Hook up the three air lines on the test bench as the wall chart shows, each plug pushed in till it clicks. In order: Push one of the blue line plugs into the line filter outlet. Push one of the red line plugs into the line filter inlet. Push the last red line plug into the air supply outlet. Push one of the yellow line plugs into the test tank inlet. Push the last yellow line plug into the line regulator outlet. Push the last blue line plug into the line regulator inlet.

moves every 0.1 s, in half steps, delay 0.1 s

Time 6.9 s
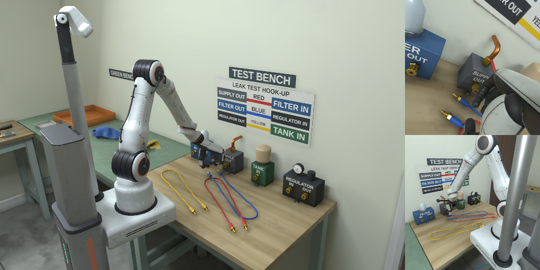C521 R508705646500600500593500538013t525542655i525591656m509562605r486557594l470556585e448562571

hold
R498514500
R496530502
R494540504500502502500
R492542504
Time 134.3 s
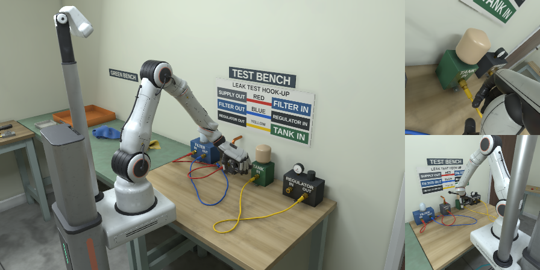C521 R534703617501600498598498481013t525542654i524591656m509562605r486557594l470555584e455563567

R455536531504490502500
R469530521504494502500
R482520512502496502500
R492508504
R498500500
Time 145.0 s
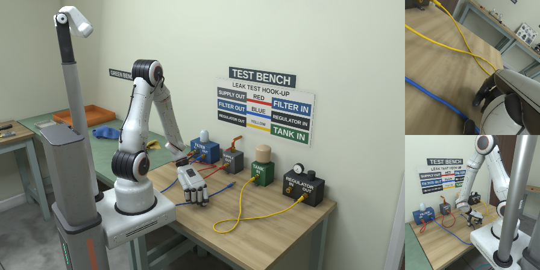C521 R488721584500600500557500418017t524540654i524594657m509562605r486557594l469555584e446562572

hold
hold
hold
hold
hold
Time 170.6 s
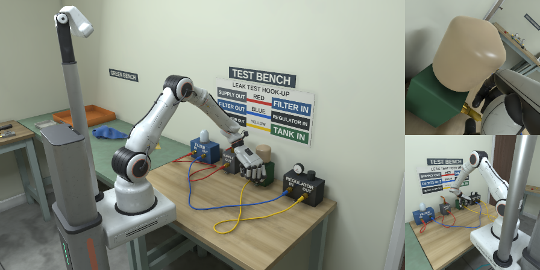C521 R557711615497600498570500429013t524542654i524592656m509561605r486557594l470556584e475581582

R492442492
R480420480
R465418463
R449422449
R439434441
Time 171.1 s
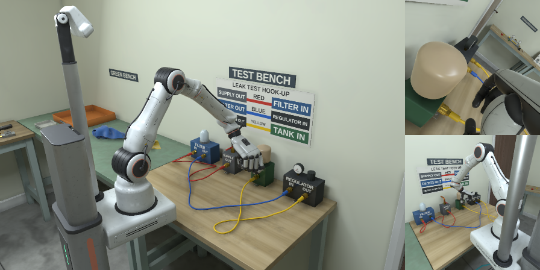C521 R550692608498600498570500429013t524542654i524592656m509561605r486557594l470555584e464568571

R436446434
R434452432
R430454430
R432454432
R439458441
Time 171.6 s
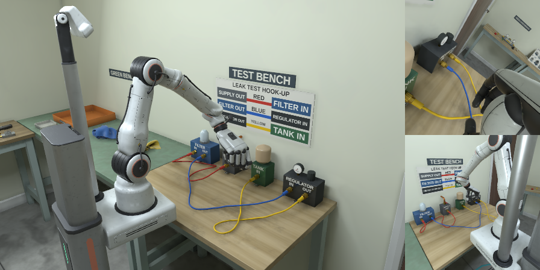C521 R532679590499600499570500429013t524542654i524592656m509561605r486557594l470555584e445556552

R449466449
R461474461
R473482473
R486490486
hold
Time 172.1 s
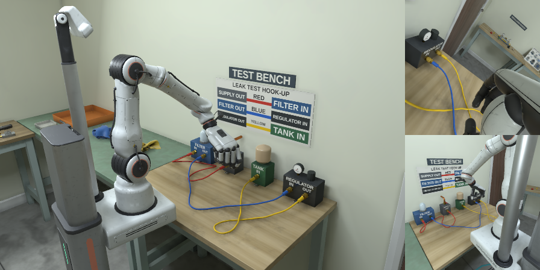C521 R522673581498600498570500429013t524542654i524592656m509561605r486557594l470555584e434553542

hold
hold
hold
hold
hold
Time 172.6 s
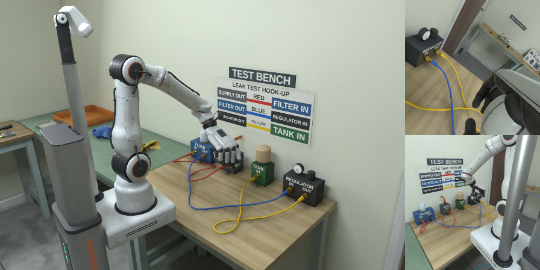C521 R522673581497600498570500429013t524542654i524592656m509561605r486557594l470555584e435553542

hold
hold
hold
hold
hold
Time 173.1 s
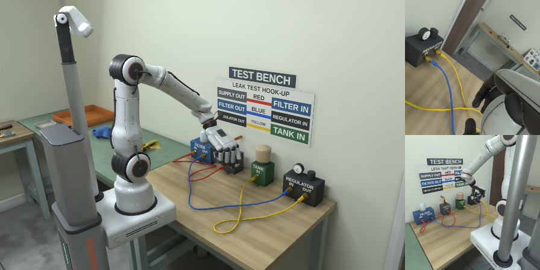C521 R522673581497600498570500429013t524542654i524592656m509561605r486557594l470555584e435553542

done
